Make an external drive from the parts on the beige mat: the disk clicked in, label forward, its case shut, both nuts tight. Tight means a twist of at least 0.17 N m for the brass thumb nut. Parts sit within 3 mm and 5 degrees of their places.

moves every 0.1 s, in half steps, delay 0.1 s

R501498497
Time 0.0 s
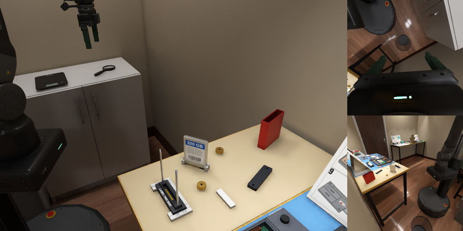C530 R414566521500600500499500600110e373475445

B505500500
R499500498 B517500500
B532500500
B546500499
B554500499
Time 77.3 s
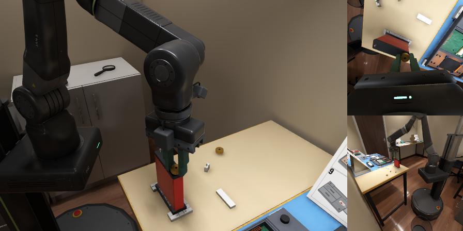C530 R502593352500600500568500427024e442482400

R497498503500622500500
R497498503500622500500
R497498503500614500510
R499498503500572500508
R499498503500528500500
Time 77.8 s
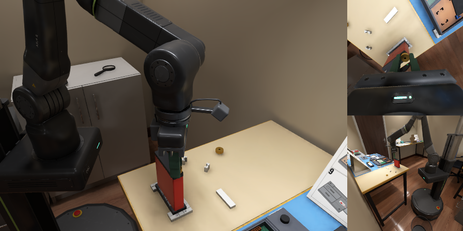C530 R502594352500600500478500403034e442482400

hold
R498500501500492500500
R498500501500452500500
R499498503500410500500
R497498503500388500500
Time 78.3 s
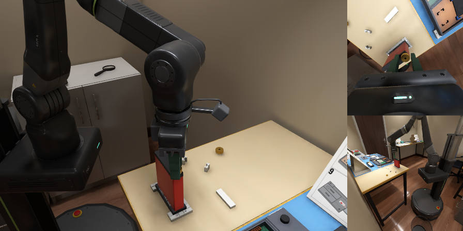C530 R502594352500600500509500400032e442482400

R496498501500384500500
R498498501500384500500
R498498501500384500500
R499498503500384500500
R499498503500384500500
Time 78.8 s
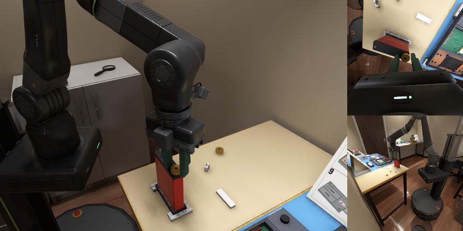C530 R502594352500600500587500450032e442482400

R498498501500384500500
R498498501500386500500
R498498501500386500500
R499498503500384500500
R499498503500384500500
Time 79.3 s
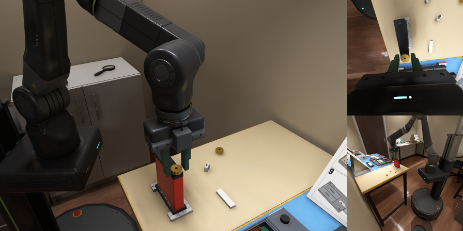C530 R502593352500600500580500560032e442482400

R498498501500384500500
R498498501500384500500
R498500501500392500481
R499500503500432500500
hold
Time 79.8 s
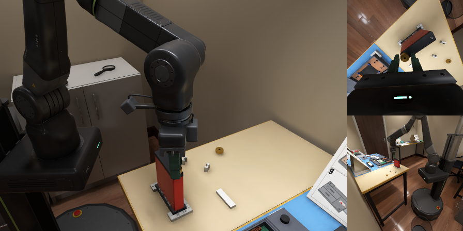C530 R502593352500600500503500600032e442482400

R499498503497496499500
hold
R496498501500500500500
R496498501500508500500
R497498503500544500500
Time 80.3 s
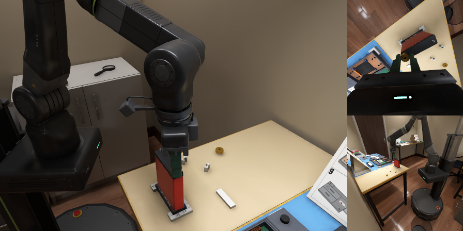C530 R502593352500600500500500600024e442482400

R497498503500584500500
R499500503500602500500
R499500503500606500500
R499500503500608500500
R497500503502608499500
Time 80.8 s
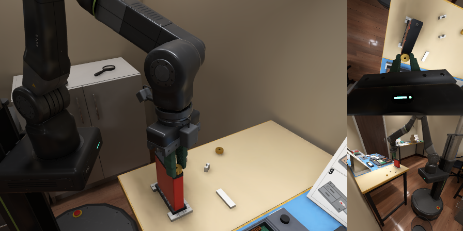C530 R502593352500600500577500563024e442482400

R497500503502606499500
R497500503500606500500
R497500503500608500500
R497500503500608500500
R497500503500608500500
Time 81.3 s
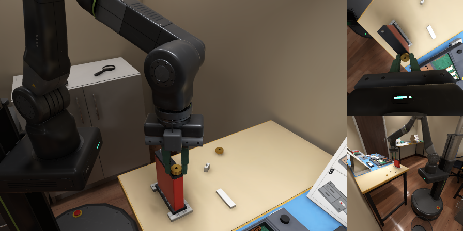C530 R502594352500600500596500471024e442482400

R497500503500608500500
R497500503502608499500
R499500503502600499500
R499500503500564500500
hold
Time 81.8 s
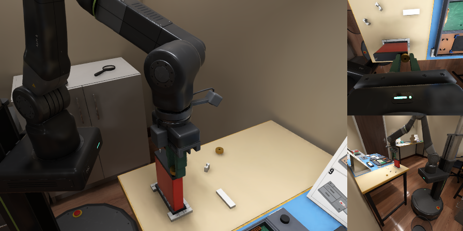C530 R502594352500600500542500409024e442482400

R497500503500506500500
hold
R497500503500502500517
hold
hold
hold
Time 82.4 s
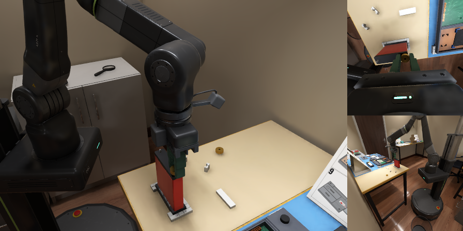C530 R502594352500600500539500408025e442482400

hold
hold
R498494501
R499478503500492500500
R501462508500482500500
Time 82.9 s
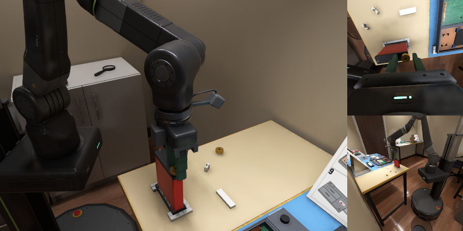C530 R502592352500600500541500409040e441482400

R513462527499462498500
R527474547500440500500
R539494566500418500500
R544516575500402500500
R545530577500396500500
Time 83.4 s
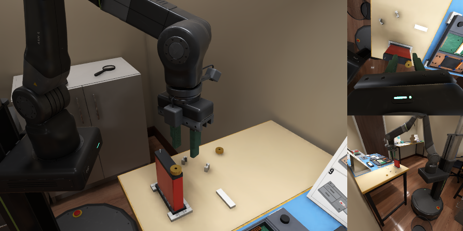C530 R509588365500600500586500448040e442481406

R544536575500394500500
R544540573500394500500
R543542571500392500500
R543544571502392499500
R543544571502394499500
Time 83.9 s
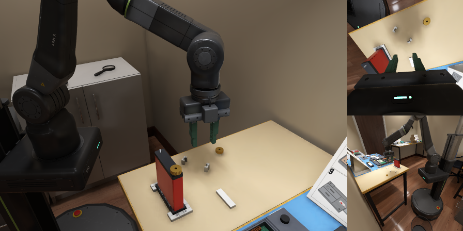C530 R522599385500600500590500543040e452486412

R540544570500396500500
R540542568499398498500
R535538561502410499500
R531532552502426499500
R525526542500448500500
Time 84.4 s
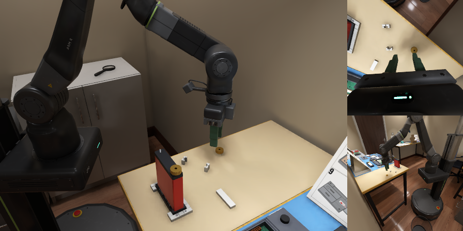C530 R532610401500600500526500596040e463492419

R518520534499468498500
R510510520
hold
R498498501500500500500
hold
R499502498
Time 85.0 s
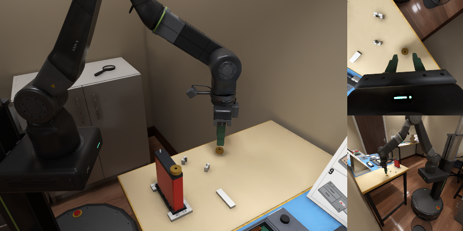C530 R535613406500600499512500599040e466494422

R499514498
R497528499
R498536501
R500538500
R498534501
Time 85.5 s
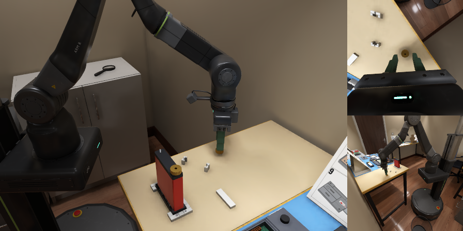C530 R535619406500600500512500599040e470497422

R497528499
R497514499
hold
hold
R498498501500500500460
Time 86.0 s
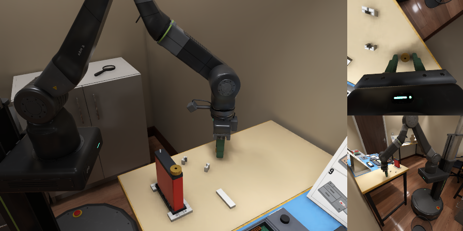C530 R535624406500600499512500599040e472499422

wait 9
R499500498
hold
hold
hold
R497480497500492500500
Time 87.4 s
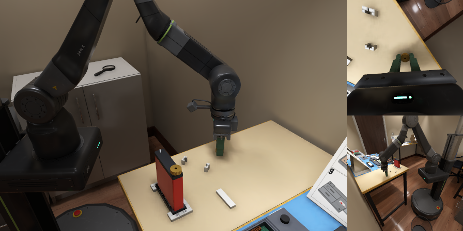C530 R535624406500600500512500599024e472499421

R494460496500480500500
R486442491500458500500
R476436484500436500500
R463434472500414500500
R454434464500400500500
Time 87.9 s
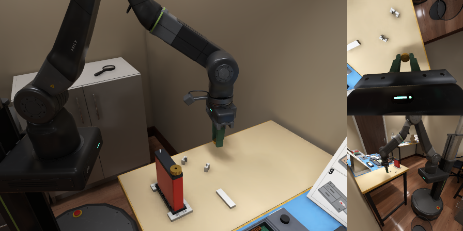C530 R530611402500600500466500594024e462491419

R447436458500394500500
R444442455498392501500
R440448452498392501500
R440450451498390501500
R437454449499390503500
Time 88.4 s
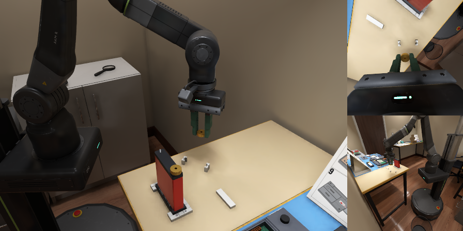C530 R516596390501600500403501523024e445482415

R437458449500390500500
R435462448500392500500
R435464448498396501500
R439472453498406501500
R447480458498422501500
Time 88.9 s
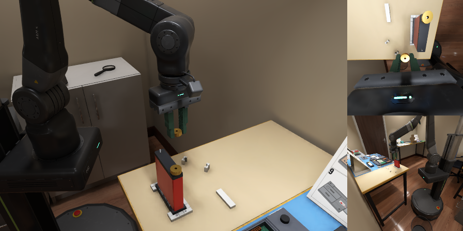C530 R501587377500600500420500440024e433477412

R456486466500446500500
R466492473500466500500
R480496487
R492498497498496501500
hold
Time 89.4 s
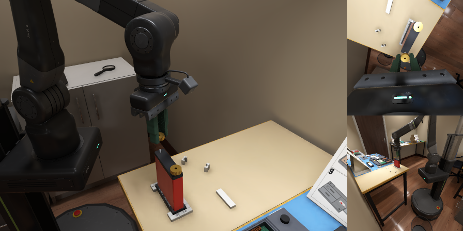C530 R492584370500600500446500416024e426475411

hold
hold
R498518501
R497534503
R499536503
R499526503
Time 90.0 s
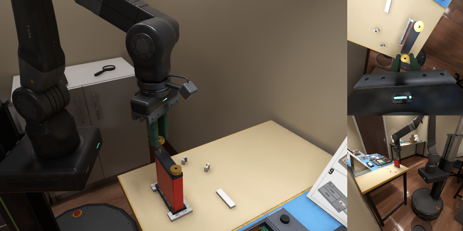C530 R492589370500600500446500416024e429476410

R498520501
R498516501
R498510501
hold
hold
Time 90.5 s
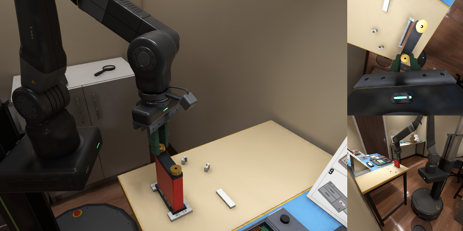C530 R492593370500600500446500416024e431477410

R498504501500548500500
R498504501500600500500
R499504503500622500500
R501504502500622500500
R501504502502624499500
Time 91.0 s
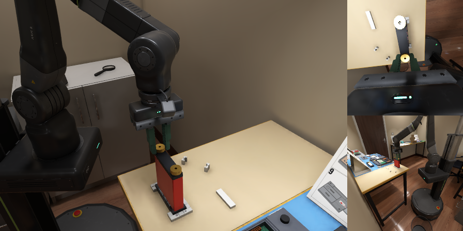C530 R492593370500600499402500479024e431477410

R500504500502624499500
R500504500500624500500
R501504502500624500500
R501504502500624500500
R500504500500624500500
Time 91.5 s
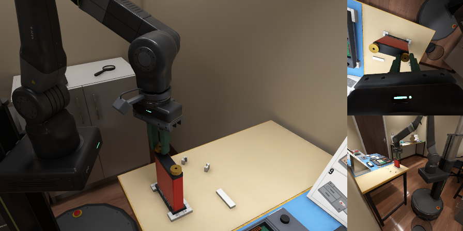C530 R492593370500600500430500572024e431477410

R500504500500624500500
R500504500500624500500
R500504500500624500500
R500504500499624498500
R500504500499624498500
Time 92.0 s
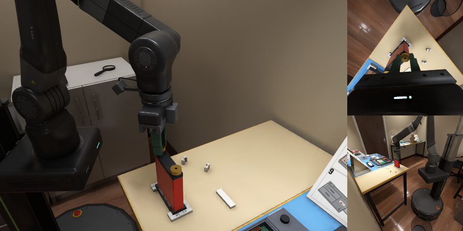C530 R492593370500600500535500594024e431477410

R500504500500624500500
R500504500502624499500
R500504500500624500500
R500504500500624500500
R500504500500624500500
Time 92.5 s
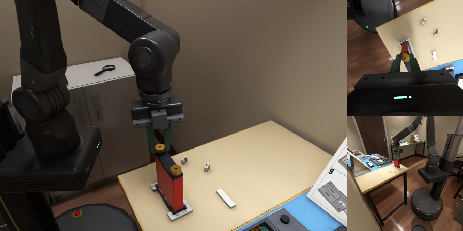C530 R492593370500600500600500498024e431477409

R498504501499624498500
R498504501499624498500
R498504501500624500500
R500504500500624500500
R498504501500624500500
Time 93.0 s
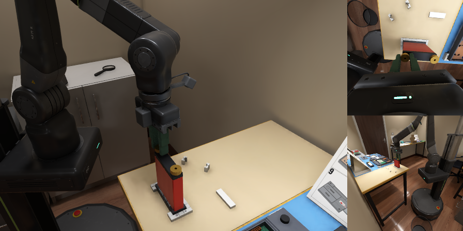C530 R492593370500600500551500414024e431477410

R498506501500614500510
R498504501500574500508
hold
R498504501500506500500
hold
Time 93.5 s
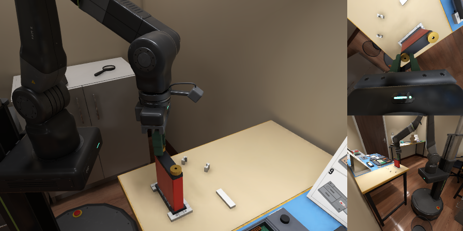C530 R492593370500600500488500401032e431477410

hold
R498500501500492500500
R500500500500450500500
R501498502500404500500
R499498503499382498500
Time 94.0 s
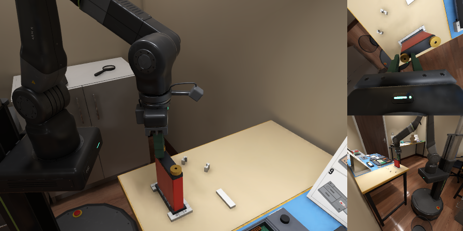C530 R492594370500600500512500401032e432477409

R498498501499378498500
R498498501500378500500
R500498500500378500500
R500500500500378500500
R498500501500378500500
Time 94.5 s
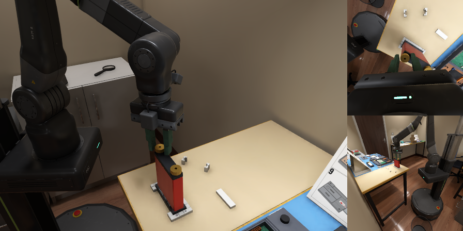C530 R492594370500600500594500467032e431477409

R499498503500378500500
R499498503500378500500
R498498501500378500500
R498500501498378501500
R498498501498378501500
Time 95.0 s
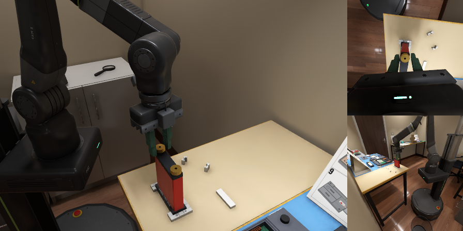C530 R492594370500600500571500571032e431477409

R498498501500378500500
R498498501500378500500
R498500501500378500500
R501500502500378500500
R500498500500378500500
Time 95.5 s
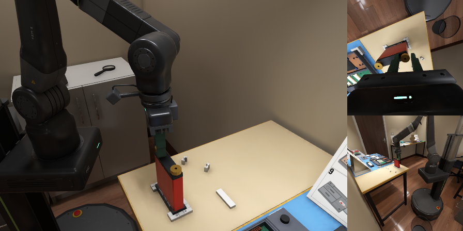C530 R492594370500600500456500590032e431477409

R498498501500378500500
R498498501500378500500
R499498503500378500500
R499498503499378498500
R498498501499378498500
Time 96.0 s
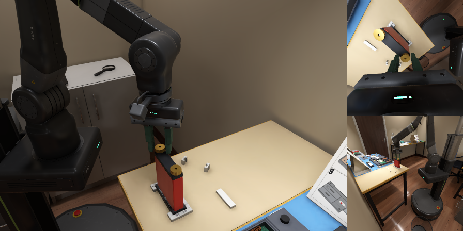C530 R492593370500600500400500500032e431477410

R498500501500376500500
R498500501500376500500
R498498501500386500481
R498498501500428500500
hold
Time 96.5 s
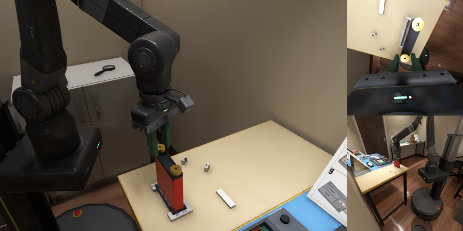C530 R492593370500600500445500416032e431477409

hold
hold
R498500501499500498500
hold
hold
hold
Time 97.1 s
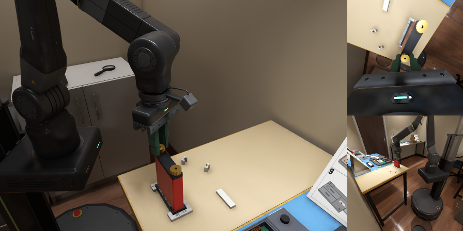C530 R492593370500600500446500416024e431477410

hold
hold
R501500502500500500500
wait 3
R498500501500550500500
R498500501500600500500
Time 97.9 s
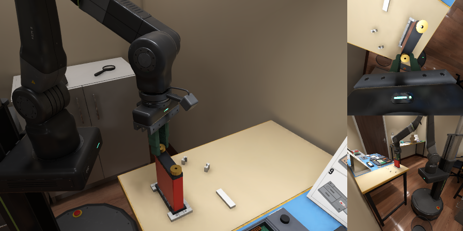C530 R492593370500600500443500418024e431477410

R499500503500620500500
R499500503500622500500
R499500503500622500500
R498500501500622500500
R499500503500622500500
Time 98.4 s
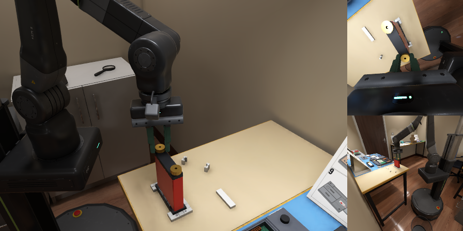C530 R492593370500600500401500513024e431477410

R499500503500622500500
R499502503500622500500
R498502501500622500500
R500502500500624500500
R500502500500624500500
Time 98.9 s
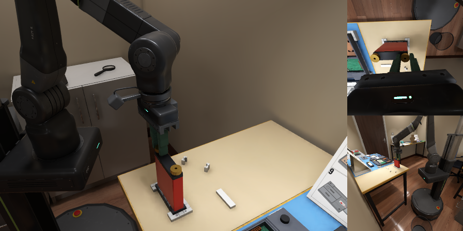C530 R492593370500600500469500595024e431477409

R501502502500622500500
R500502500500622500500
R498502501500622500500
R498502501499622498500
R500502500500622500500
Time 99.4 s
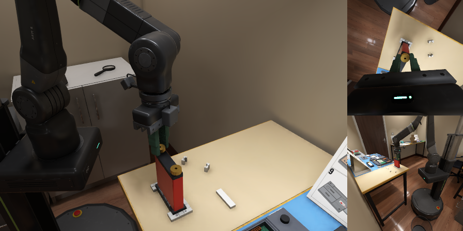C530 R492593370500600500572500569024e431477410

R500502500500622500500
R500502500500622500500
R498502501500622500500
R498502501500624500500
R498502501500624500500
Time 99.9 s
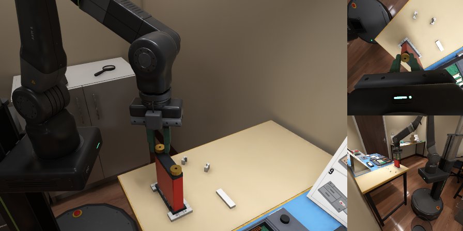C530 R492593370500600500594500465024e431477409

R498502501500622500500
R498502501500622500500
R498502501500622500500
R498502501500614500510
R498502501500572500508
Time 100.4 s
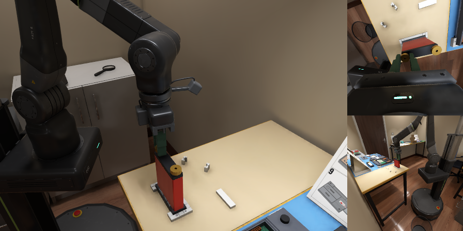C530 R492593370500600500509500400024e431477409

R498502501500528500500
hold
hold
hold
R501498502500490500500
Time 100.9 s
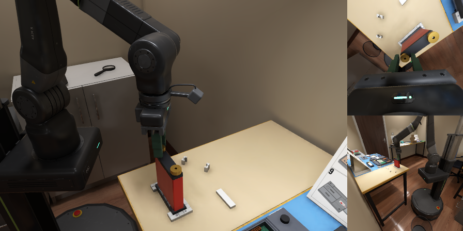C530 R492594370500600500487500401032e431477409

R501498502500450500500
R498498501500406500500
R498500501500382500500
R498500501500378500500
R498498501500378500500
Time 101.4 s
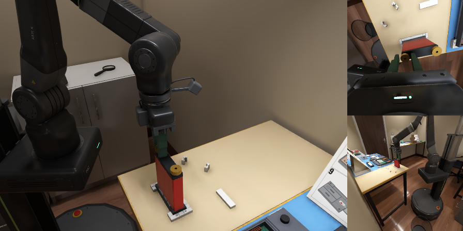C530 R492594370500600500543500410032e431477409

R498498501500378500500
R498498501500378500500
R499500503500378500500
R499500503500378500500
R500498500500378500500
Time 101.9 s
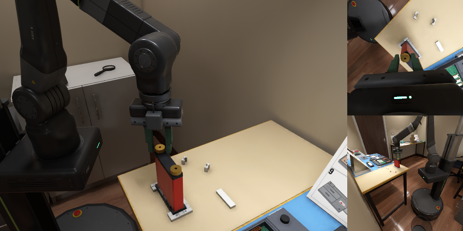C530 R492594370500600500600500500032e431477410

R500498500500378500500
R498498501500378500500
R498500501500376500500
R498500501500376500500
R498500501500378500500
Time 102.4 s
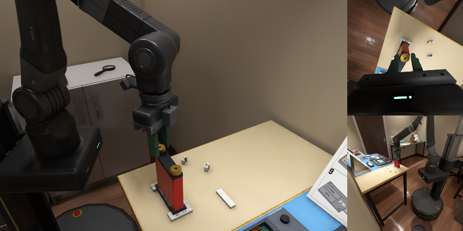C530 R492594370500600500543500590032e431477410

R499498503500378500500
R499498503500378500500
R498498501500378500500
R498498501500378500500
R500498500500378500500
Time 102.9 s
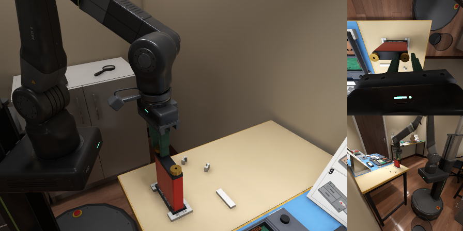C530 R492593370500600500429500570032e431477409

R500500500499378498500
R498500501499378498500
R498498501500378500500
R499498503498378501500
R499500503500378500500
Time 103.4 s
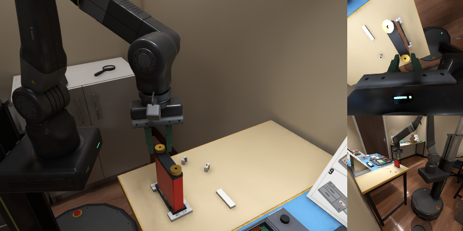C530 R492593370500600500406500466032e431477409

R498498501500386500481
R497498499500428500500
R498498501499472498500
hold
hold
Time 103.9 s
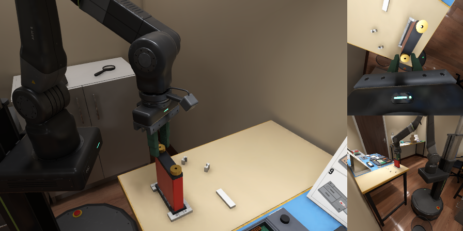C530 R492593370500600500447500415024e431477410

hold
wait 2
R499500503500550500500
R499500503500600500500
R498500501500622500500
R498500501502622499500
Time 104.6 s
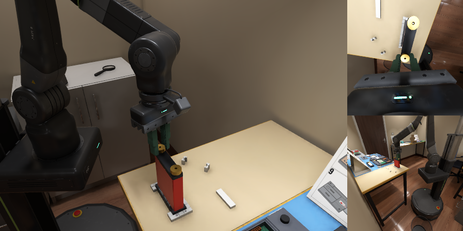C530 R492593370500600500414500448024e431477410

R499500503502622499500
R501500502500622500500
R501500502500622500500
R498500501500622500500
R498500501500622500500
